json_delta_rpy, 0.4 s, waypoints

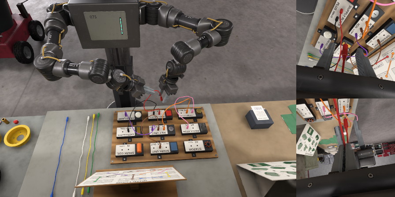R 475 227 338, -14 78 -61, -98 -18 0, 2. L 454 290 262, 10 -25 -96, 93 36 0, 44. Base. Camera 1059 180 1032, -61 3 -79, 5 100 0

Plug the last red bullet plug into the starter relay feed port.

{"right": {"position": {"x": 0.2, "y": 1.4, "z": -0.4}, "rotation": {"roll": -0.6, "pitch": 0.1, "yaw": 0.1}, "grip": 0.00}, "left": {"position": {"x": 0.2, "y": -1.8, "z": -0.5}, "rotation": {"roll": -0.1, "pitch": -0.1, "yaw": 0.0}, "grip": 0.04}, "base": {"forward": -0.1, "left": 0.0, "turn_left": 0.0}}
